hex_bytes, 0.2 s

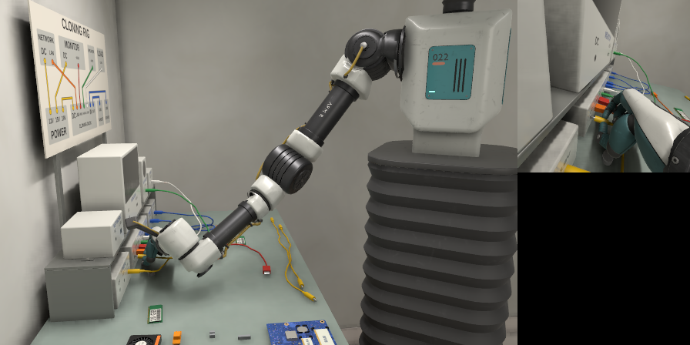R -300 447 1014, -52 81 27, -5 -34 94, 0, tips 17 35 106, 19 55 108, 7 45 62, -10 43 56, -22 42 51. Base. Camera 470, 0 21 98, 100 0 0

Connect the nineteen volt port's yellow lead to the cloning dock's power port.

7C68067F67ED7E077EFF9800800800800800800800800800800800800800800800800800800
